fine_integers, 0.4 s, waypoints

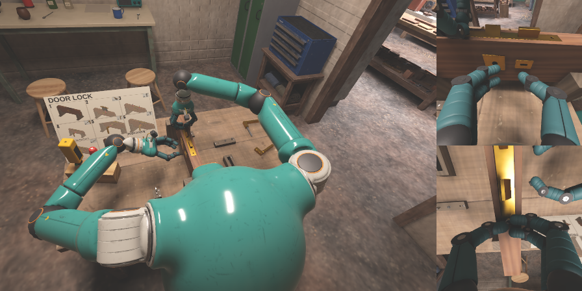R 492 -3 192, -1 0 -100, 1 100 0, 0, tips 0 -10 130, 12 9 131, -12 6 130. L 410 57 149, -1 -91 -42, -100 1 0, 29, tips 0 24 145, 12 -23 146, -12 -23 146. Base. Camera -170 162 856, 58 -31 -75, -35 -93 11
49167,-273,19177,-192,-31271,-74,35,0,-985,12981,1152,906,13061,-1151,613,12979,41001,5656,14881,15137,-15299,9696,2940,0,2380,14519,1151,-2270,14623,-1151,-2270,14623,0,0,0

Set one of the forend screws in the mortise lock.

49145,-284,19105,-200,-31279,-66,616,0,-1351,12991,1152,1184,13073,-1151,967,12980,41004,5656,14884,15136,-15299,9696,2977,0,2411,14528,1151,-2306,14632,-1152,-2307,14632,-16,0,1
